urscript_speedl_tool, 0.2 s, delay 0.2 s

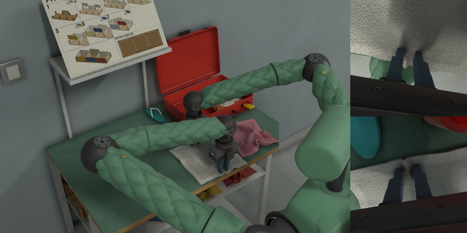R 43 1162 1436, 0 100 0, 85 0 53, 18. L 151 1162 1264, 0 100 0, 85 0 53, 18. Camera 1978, -2 58 81, 100 3 0

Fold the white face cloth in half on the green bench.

speedl(in_tool([0.000, 0.000, 0.000, 0.00, 0.01, 0.00]), a=5) # right
rq_move(237) # right
speedl(in_tool([0.000, 0.003, 0.000, 0.00, 0.00, -0.01]), a=5) # left
rq_move(234) # left
